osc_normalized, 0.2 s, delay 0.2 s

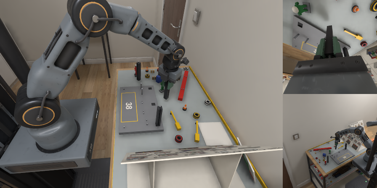R 533 212 158, 4 8 -100, 67 -75 -4, 20. Base. Camera 347 -345 609, 7 74 -67, 100 -9 1

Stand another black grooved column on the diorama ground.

[-0.166, -0.045, -0.025, 0.055, 0.004, -0.383, 1.00, 0.000, 0.000, 0.000]
